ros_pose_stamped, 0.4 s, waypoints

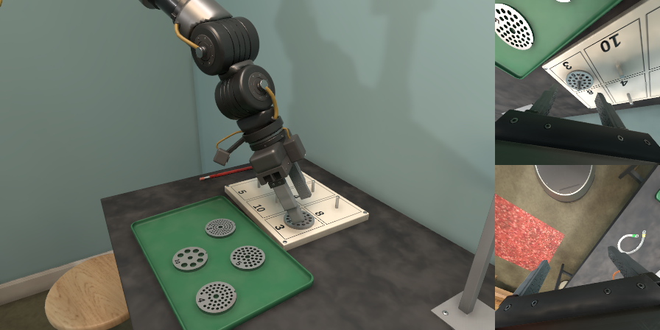R 487 3 219, 0 0 -100, 0 100 0, 110. L 499 565 52, 45 0 -89, 0 100 0, 69. Camera 569 62 356, -28 86 -42, 95 30 -3
right_pose: {position: {x: 0.4871, y: 0.0029, z: 0.2189}, orientation: {x: 0.000, y: -1.000, z: 0.000, w: 0.000}}
right_gripper: {position: 0.1100}
left_pose: {position: {x: 0.4987, y: 0.5654, z: 0.0522}, orientation: {x: 0.001, y: 0.972, z: 0.001, w: 0.234}}
left_gripper: {position: 0.0694}

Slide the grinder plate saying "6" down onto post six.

right_pose: {position: {x: 0.4872, y: 0.0028, z: 0.2189}, orientation: {x: 0.000, y: -1.000, z: 0.000, w: 0.000}}
left_pose: {position: {x: 0.4988, y: 0.5653, z: 0.0317}, orientation: {x: 0.001, y: 0.972, z: 0.001, w: 0.235}}
left_gripper: {position: 0.0634}
